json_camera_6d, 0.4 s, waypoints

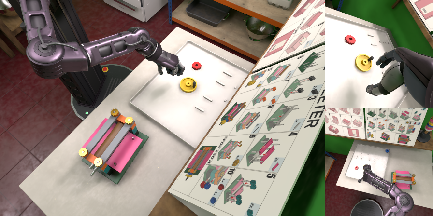R 29 -135 853, 5 53 85, 100 -1 -6, 51, tips 13 7 104, 19 71 105, 5 71 105, -9 34 55, -18 33 50. Base. Camera 802, -4 -48 -88
{"arm": {"position": [0.029, -0.135, 0.853], "rotation": [0.024, -0.847, 0.531, 0.998, -0.007, -0.056], "gripper": 0.051, "thumb": [0.013, 0.007, 0.104], "index": [0.019, 0.071, 0.105], "middle": [0.005, 0.071, 0.105], "ring": [-0.009, 0.034, 0.055], "little": [-0.018, 0.033, 0.050]}, "base": [0.000, 0.000, 0.000]}

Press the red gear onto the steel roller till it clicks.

{"arm": {"position": [0.145, -0.216, 0.932], "rotation": [-0.349, -0.761, 0.546, 0.931, -0.346, 0.112], "gripper": 0.051, "thumb": [0.012, 0.007, 0.105], "index": [0.019, 0.072, 0.105], "middle": [0.005, 0.071, 0.105], "ring": [-0.009, 0.034, 0.055], "little": [-0.018, 0.032, 0.050]}, "base": [0.000, 0.000, 0.001]}
